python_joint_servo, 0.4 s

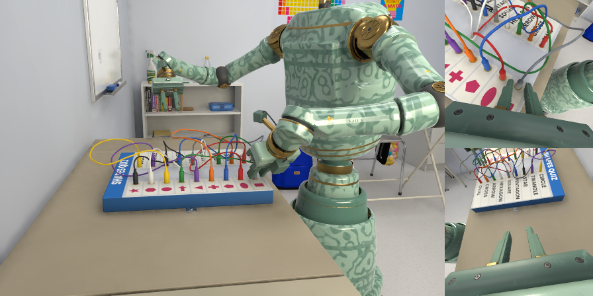R joints 51 49 -29 90 129 -101 -27, 540 -251 150, 9 70 -71, 99 -14 -1, 30. L joints 40 62 -44 99 127 -75 -49, 462 252 56, 5 -70 -71, -100 -8 1, 22. Torso joints 263. Base. Camera 896 1032 359, -38 -89 -26, -92 40 1
right.servo_j([0.892, 0.851, -0.514, 1.564, 2.249, -1.759, -0.479])
right.gripper.move(0.030)
left.servo_j([0.703, 1.077, -0.763, 1.728, 2.219, -1.309, -0.855])
left.gripper.move(0.022)
torso.move(0.263)
base.move(0.000, 0.000, 0.000)

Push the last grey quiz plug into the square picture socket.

right.servo_j([0.891, 0.851, -0.514, 1.564, 2.249, -1.759, -0.480])
left.servo_j([0.729, 1.147, -0.743, 1.749, 2.284, -1.364, -0.835])
